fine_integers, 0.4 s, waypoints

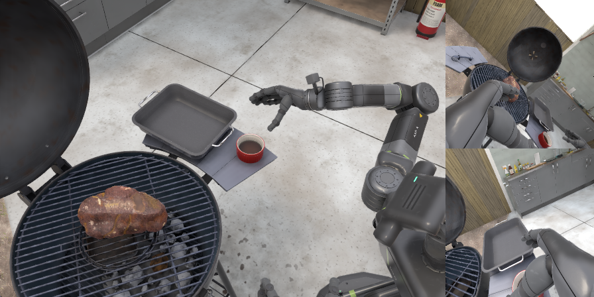R 368 -511 180, 80 14 -58, 16 -99 -1, 96, tips 15 -16 121, 21 110 122, 4 110 123, -12 111 120, -28 106 101. L 452 38 318, -17 -97 -19, -99 17 4, 96, tips 15 12 123, 21 -106 124, 4 -106 125, -13 -107 122, -28 -104 102. Camera 627 254 971, -12 -63 -77, -98 18 0
36824,-51121,18048,-27077,-2137,-13981,9600,1509,-1610,12063,2089,11012,12152,394,11037,12286,-1248,11111,11963,-2766,10626,10090,45166,3763,31784,12281,-14034,9658,9600,1504,1195,12310,2111,-10564,12424,398,-10617,12530,-1256,-10691,12154,-2814,-10436,10223

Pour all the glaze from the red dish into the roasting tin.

34574,-52334,11449,-27870,-3145,-12020,9600,1501,-1585,12136,2085,11047,12190,393,10979,12297,-1256,11048,11934,-2866,11026,9890,45163,3767,31784,12281,-14028,9657,9600,1501,1195,12310,2112,-10562,12425,397,-10616,12531,-1257,-10691,12154,-2815,-10435,10223
